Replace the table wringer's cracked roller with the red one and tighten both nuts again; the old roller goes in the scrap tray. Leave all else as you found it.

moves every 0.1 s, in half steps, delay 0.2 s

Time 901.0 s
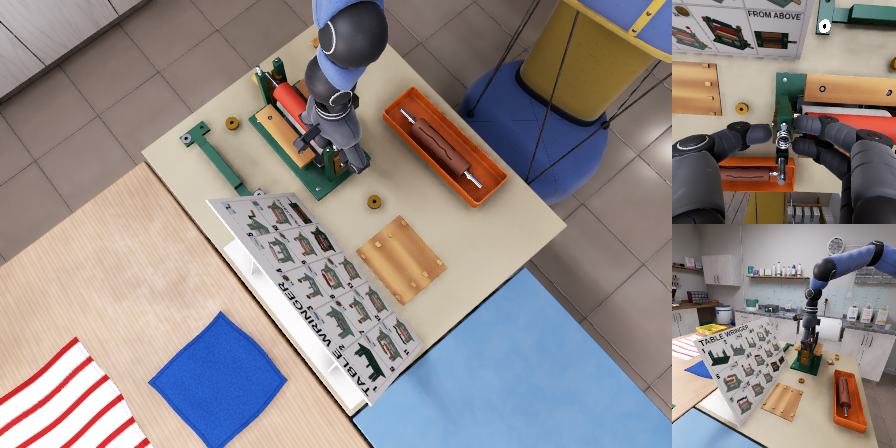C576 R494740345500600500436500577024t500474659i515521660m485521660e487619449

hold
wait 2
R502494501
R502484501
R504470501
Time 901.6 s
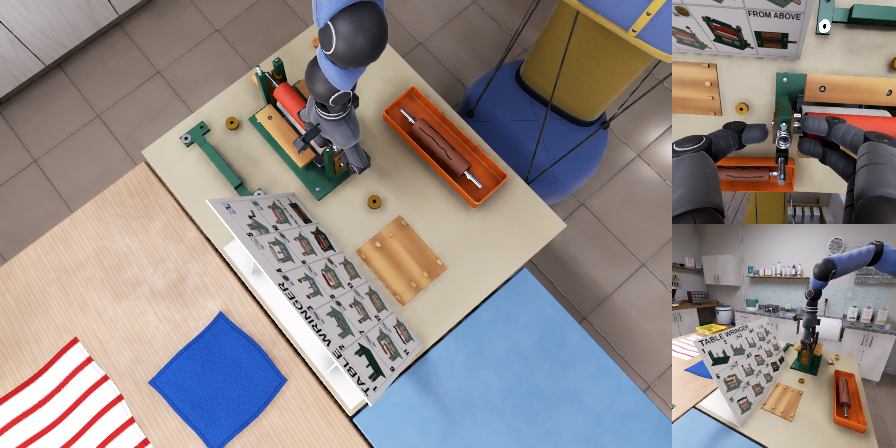C576 R494740345500600500436500577036t500470659i515528660m485528660e487619449

R504448499
R504432499
R502424499
R504426505502504499500e517468510
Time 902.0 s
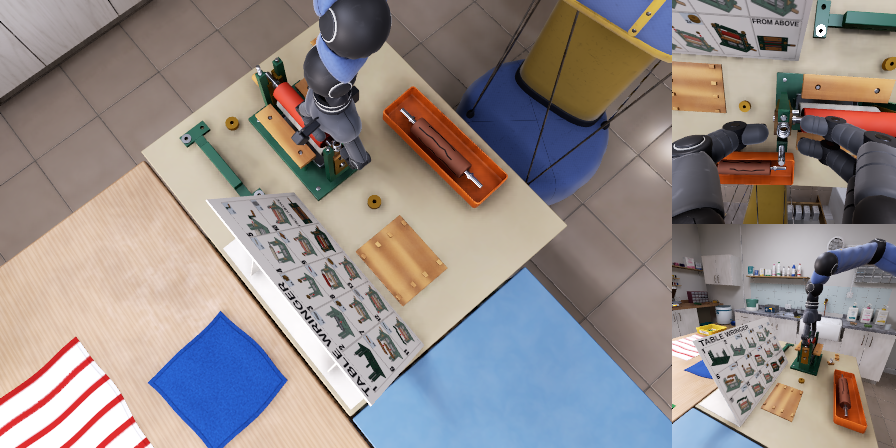C576 R494733345500600500436500577036t500470659i515528660m485528660e488616450

R504432522502520499500e511472524
R507446540500538500500e499486542
R507480560500562500500e485510556
R508514573502582499500
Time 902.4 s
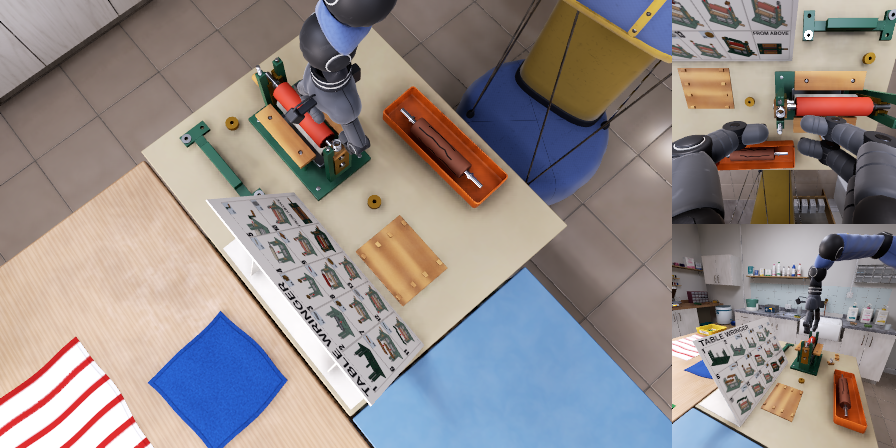C576 R494720347500600500441500581036t500470659i515528660m485528660e491609454

R508534574502592499500
R508538573502594499500e470546563
R508538573500596500500e476542563
R510536572501596502500e477544565
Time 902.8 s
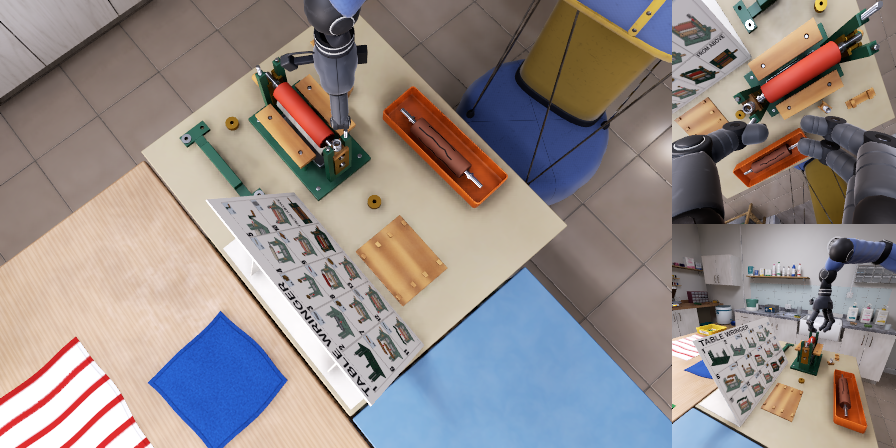C576 R495721361500600500492500600036t500470659i515528660m485528660e486614468

R510536574502596499500e479546564
R508538574502594499500e481546566
R509542570502594499500e482550563
R510548564500594500500e485550558
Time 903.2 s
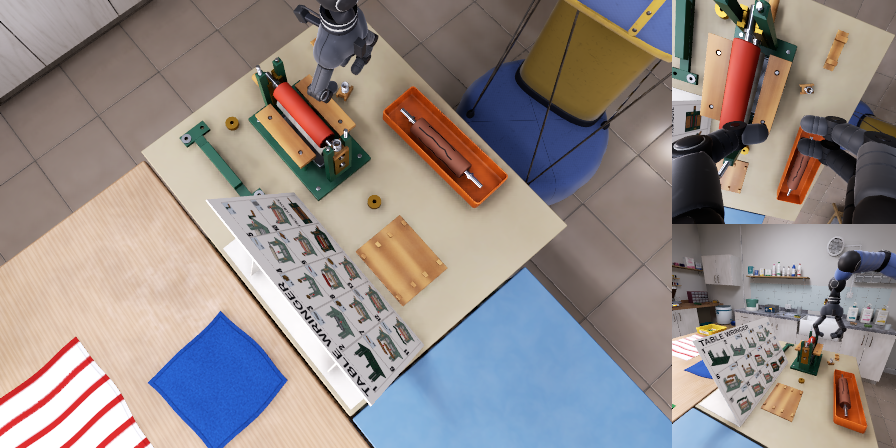C576 R496730379500600500565500576036t500470659i515528660m485528660e481622482

R507556556500596500500e486550547
R506564542502596499500e486550531
R506574527502594499500e484552517
R504580513500586500500e485550504
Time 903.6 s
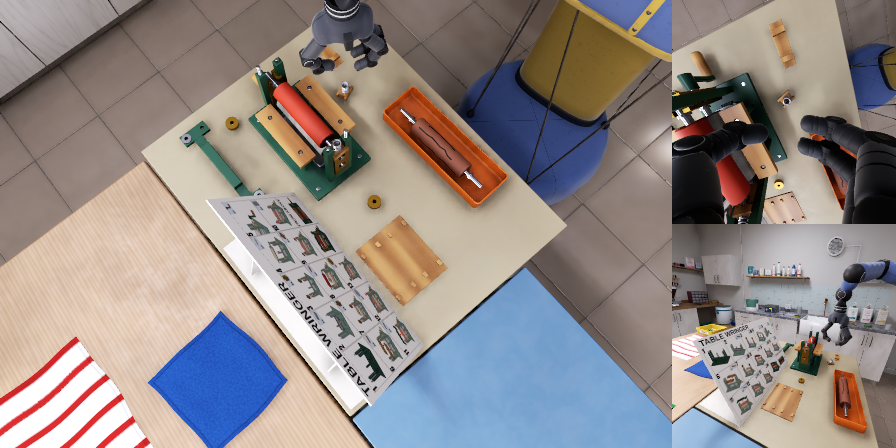C576 R497740390500600499597500525036t500470659i515528660m485528660e478632494

R504578505500576500500e484546496
R504562501500550500500e488536495
R504540501500522500500
R502518501498506501500
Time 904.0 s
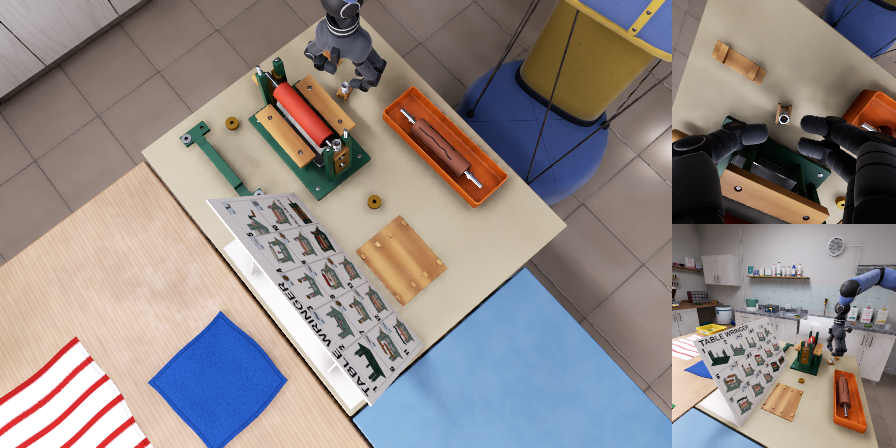C576 R497757394500600500593500463036t500470659i515528660m485528660e475641495

hold
hold
hold
R502506499
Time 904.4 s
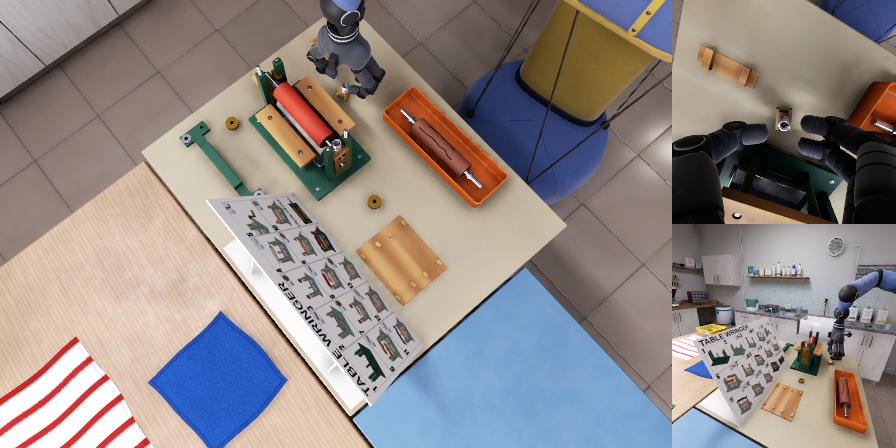C576 R497763394500600500588500453036t500470659i515528660m485528660e474644494

R501518498
R502532499501502502500
R502540499
R502536501500500500500
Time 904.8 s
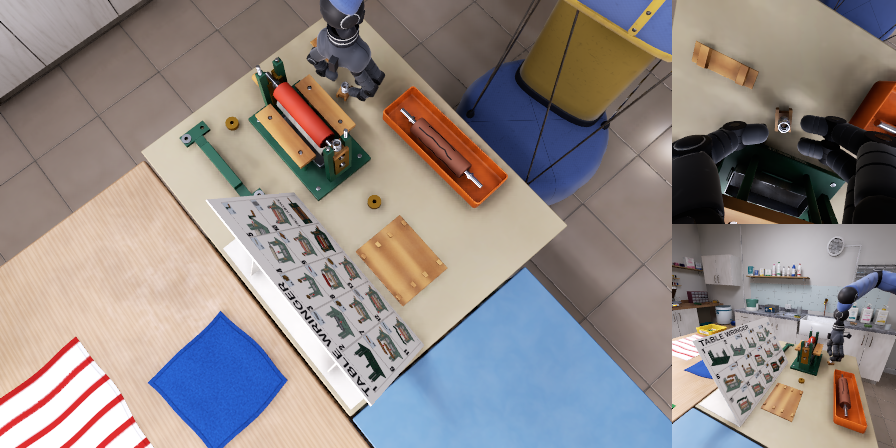C576 R497765394500600500588500453036t500470659i515528660m485528660e474646494

R502524501e498510499
R504512501e499502502
Re499504502
hold
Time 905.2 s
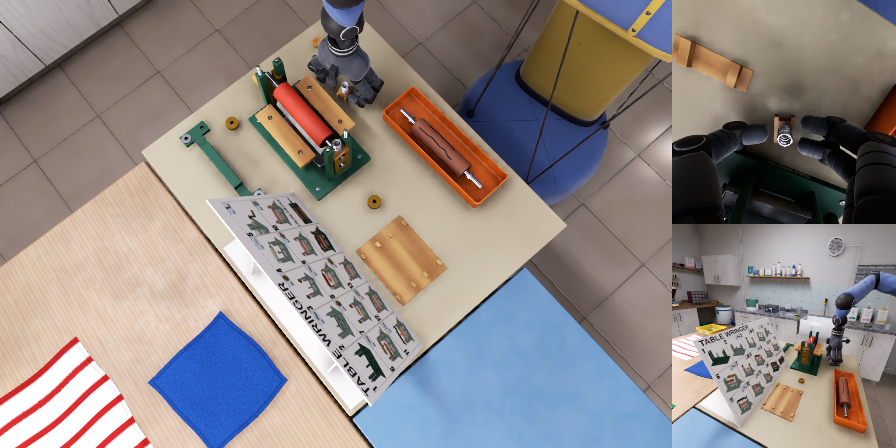C576 R497773394500600500588500453036t500470659i515528660m485528660e473649491

hold
Rt500506500i500495500m500496500
Rm500495500
R502496499t500505500i500495500m500495500
Rt500503500i500495500m500495500
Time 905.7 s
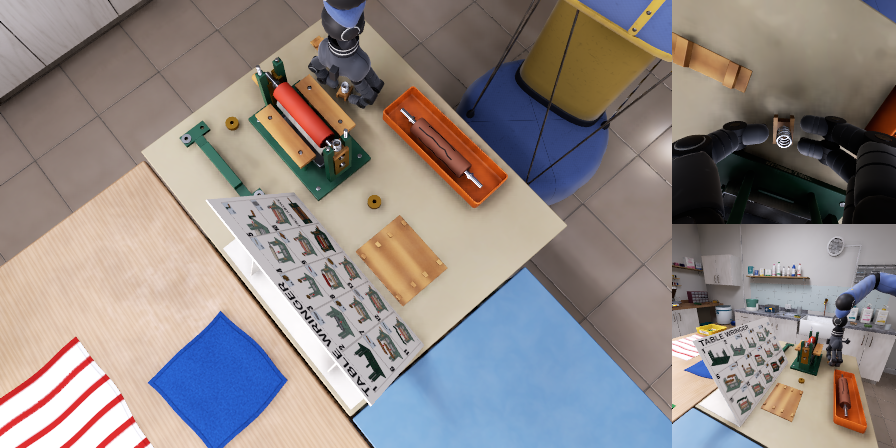C576 R497773394500600500588500453033t500471659i515527660m485527660e473649491

Ri500495500m500495500
Rt500503499i500495500m500495500
Rt500503499i500495500m500495500
Rt500504500i500495500m500495500
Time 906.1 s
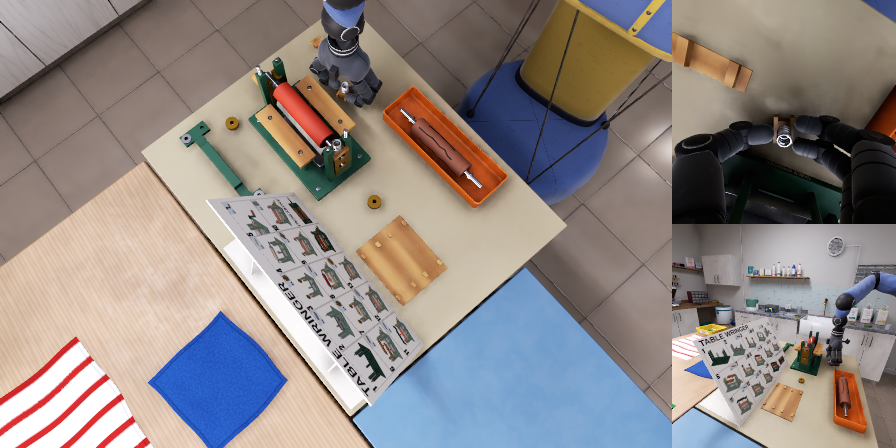C576 R497773394500600500588500453021t500477659i515521660m485521660e473649491

Rt500500499i500499499m500499499
Rt500503498i500497498m500497498
Rt500506496i500495497m500495497
Rt500507496
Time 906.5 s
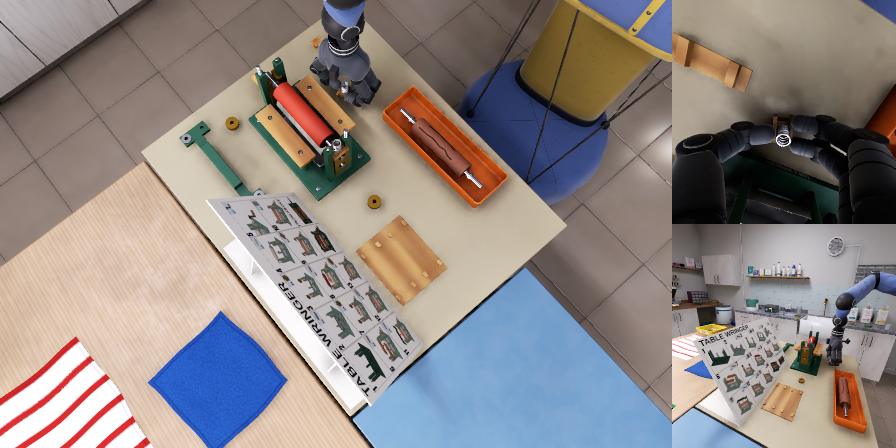C576 R497773394500600500588500453017t500478660i515518661m485518661e473648491

Rt500508496i500493497m500493497
hold
hold
R502480501
R502458499
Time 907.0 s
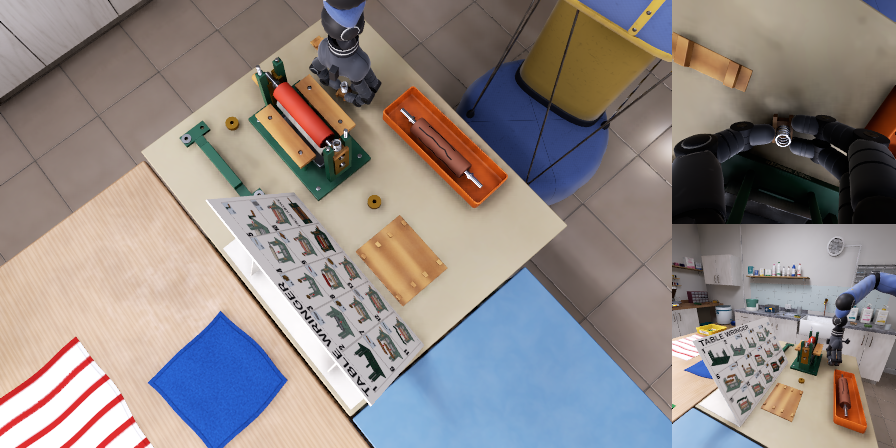C576 R497773394500600500588500453017t500478659i515518660m485518660e473649491

R502434499500506500500
R504416499500510500500e511468518
R502392499500514500500e516456520
R499372498502518499500e518450520
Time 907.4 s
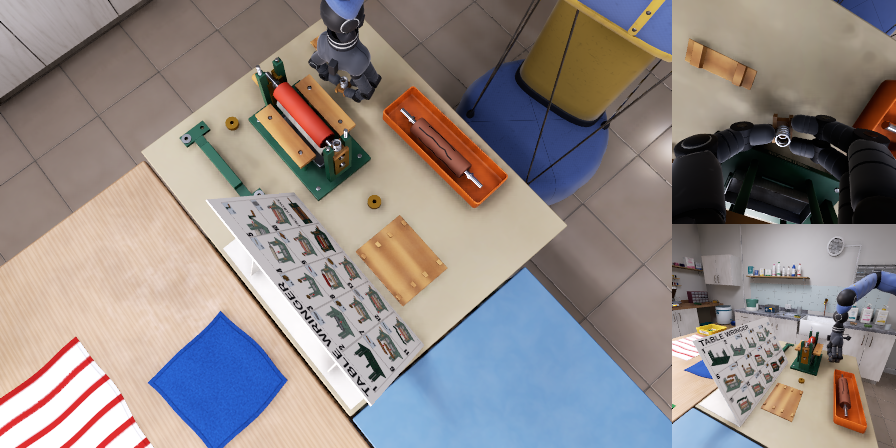C576 R497768394500600500588500452017t500478659i515518660m485518660e474646494

R491364496502522499500e519450517
R477366494502522499500e518452514
R451378487502522501500e518452503
R424398480502520501500e523440492
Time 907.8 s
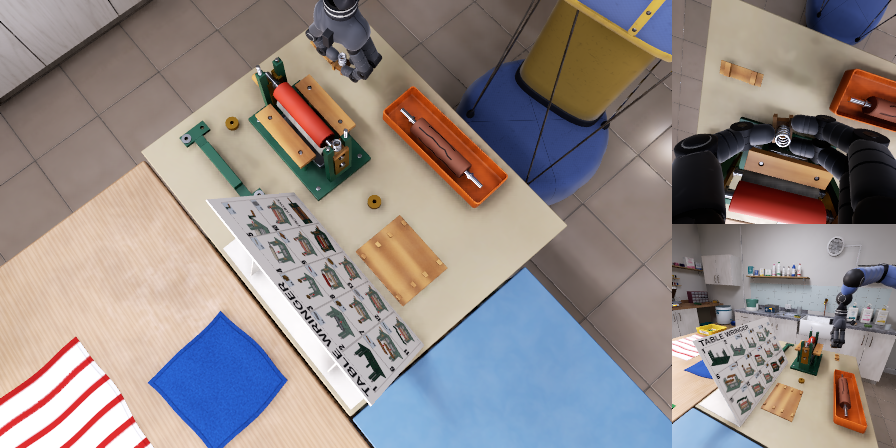C576 R496741394500600499581499441017t500478659i515518660m485518660e478636498

R397432473502520499500e531422477
R381462469502520499500e529426463
R386488472501518502500e513462459
R407508478501514504500e498496463
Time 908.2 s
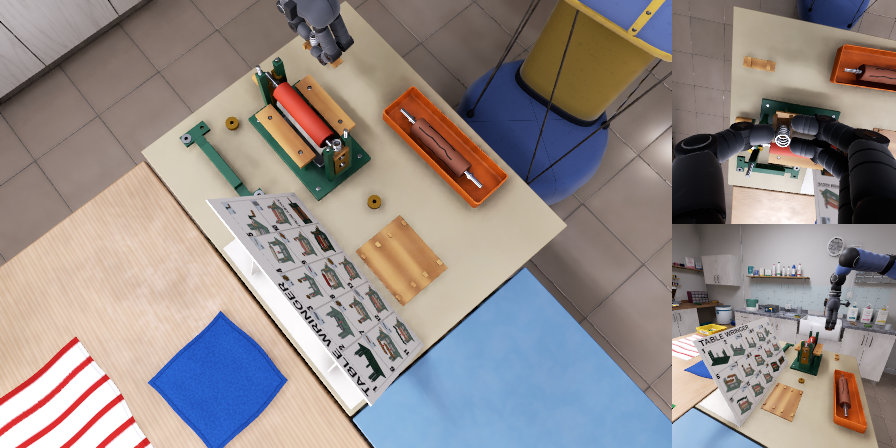C576 R481721390501600500571499429017t500478659i515518660m485518660e483622497

R445528490e490516478
R482540497e487522491
R502534501499500502500e489522499
R506522500e492516500
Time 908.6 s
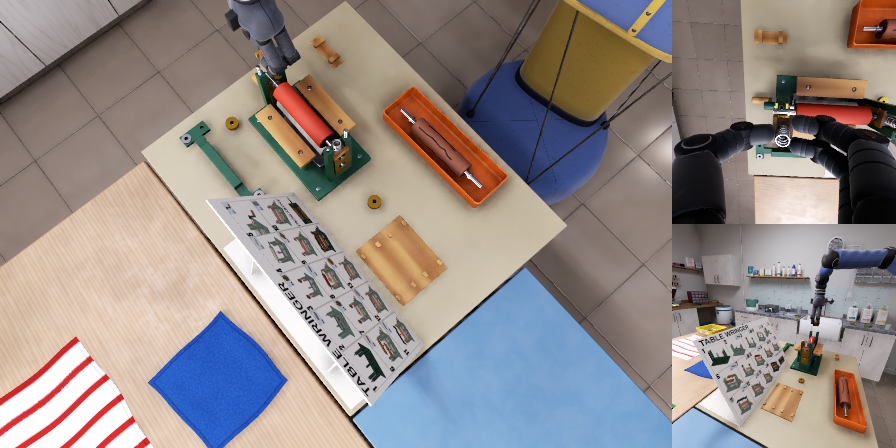C576 R461722385501600501564500423017t500478659i515518660m485518660e484618490

R504510501
hold
hold
hold
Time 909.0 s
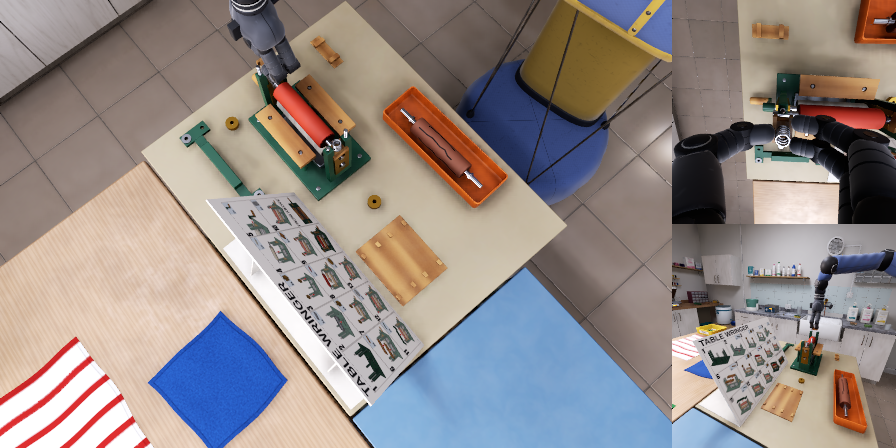C576 R461728385500600500564500423017t500478659i515518660m485518660e483620490

hold
R502500499
R502502499
R502506499
R502506499
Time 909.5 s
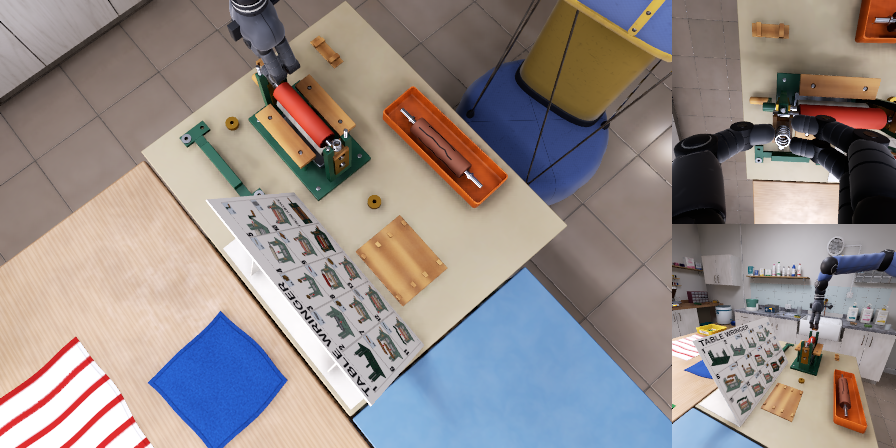C576 R461728385500600500564500423017t500478659i515518660m485518660e483620490

R504508499
R504506501
R504508501
R502508501
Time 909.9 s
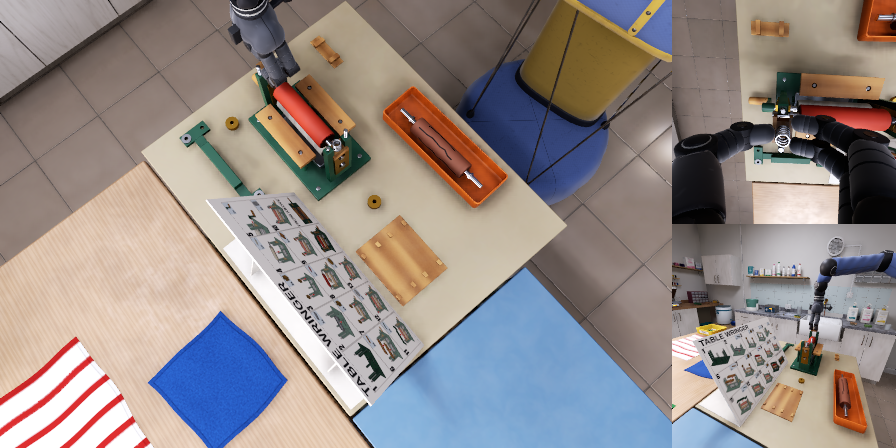C576 R461730385500600500564500423017t500478659i515518660m485518660e482621489

R502508499
R502506499
R504506499
R504506499
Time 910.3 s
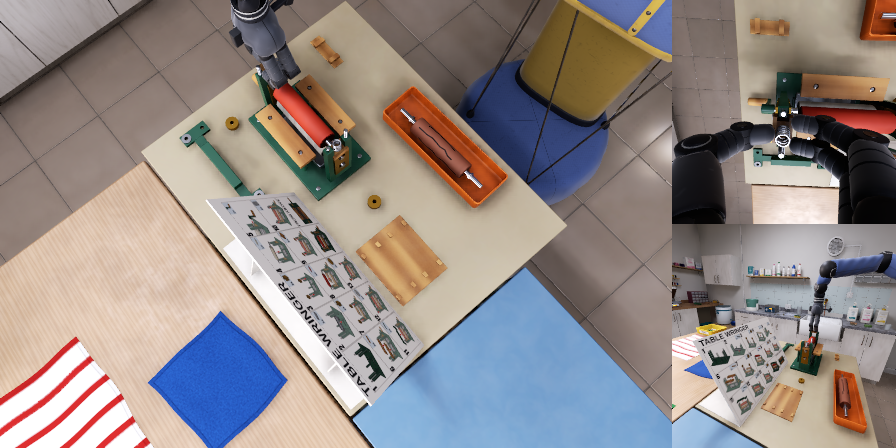C576 R461733385500600500564500423017t500478659i515518660m485518660e482623489

R502508501
R502508501
R504508501
R504506499
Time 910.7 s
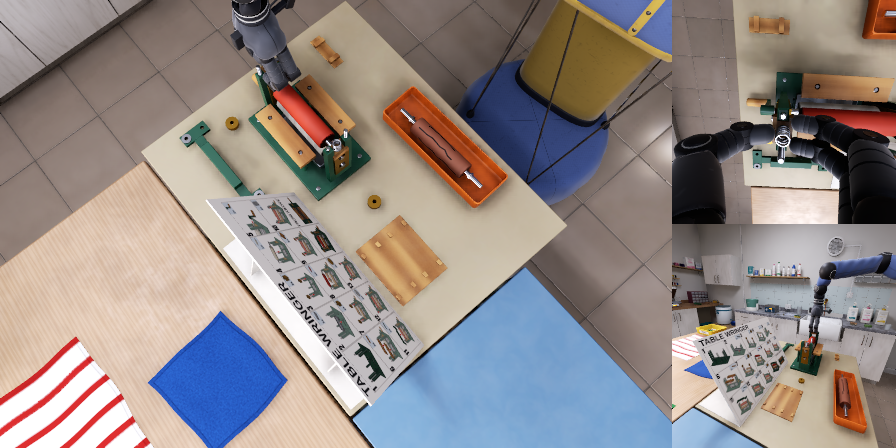C576 R461735385500600500564500423017t500478659i515518660m485518660e481624489

R504506499
R502506501
R502508501
R502508499
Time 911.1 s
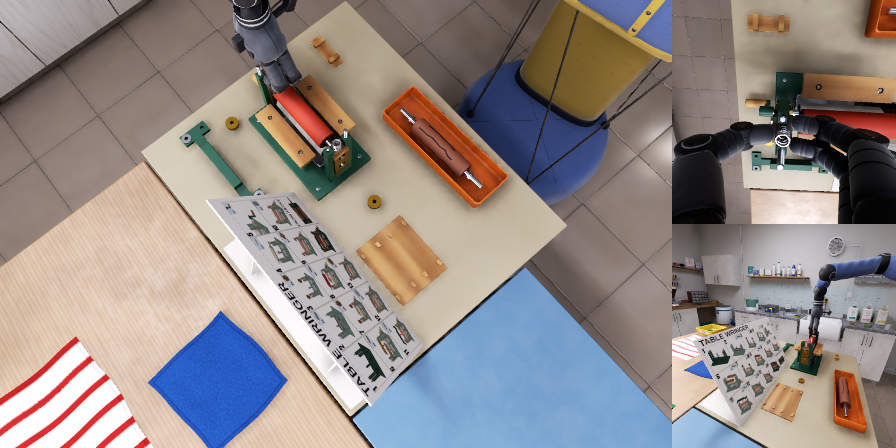C576 R461737385500600500564500423017t500478659i515518660m485518660e481625489

R504508499
R504506499
R502506501e499502496
R502506501
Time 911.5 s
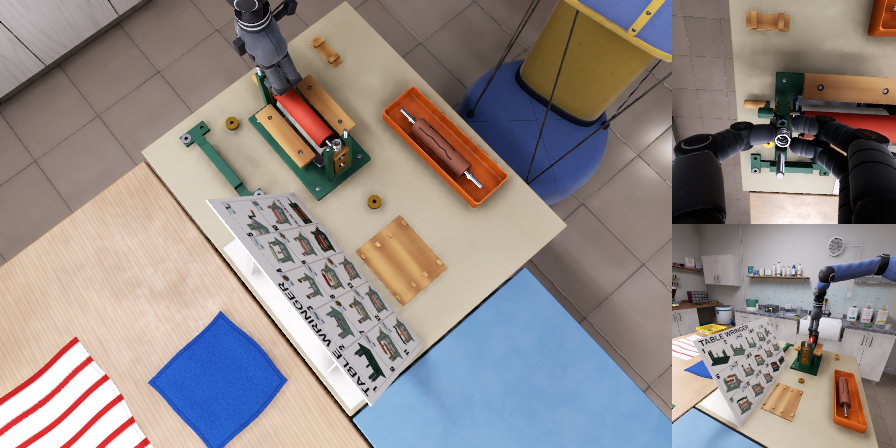C576 R461739385500600500564500423017t500478659i515518660m485518660e480626489

hold
hold
hold
R502498499
hold
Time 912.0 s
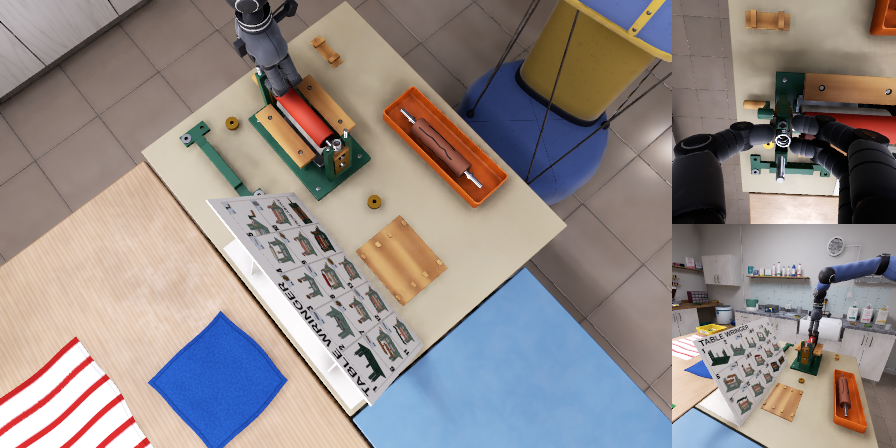C576 R461740385500600500564500423017t500478659i515518660m485518660e480626488

hold
hold
R502496501
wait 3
Rt500506497i500496498m500495498
Rt500502499i500499499m500499499
Rt500499500i500501500m500501500
Rt500497500i500503500m500503500
Rt500496500i500504500m500504500
Rt500492500i500510500m500510500
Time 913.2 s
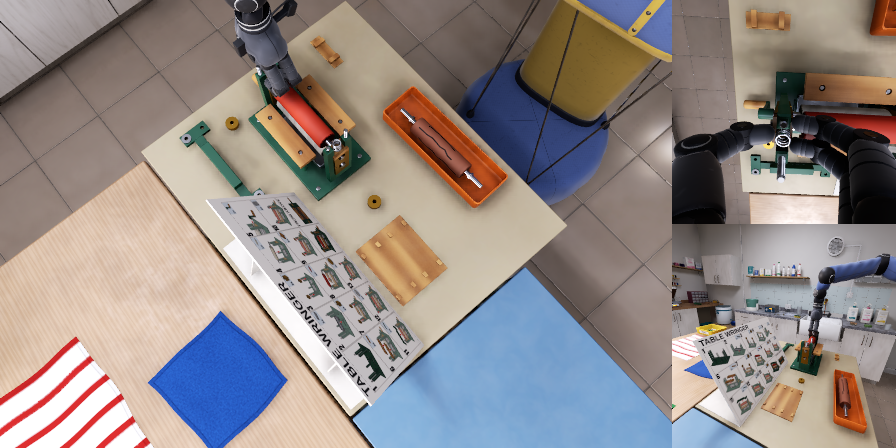C576 R461740385500600500564500423018t500478659i515518660m485518660e480626489

Rt500495500m500508500
hold
hold
hold
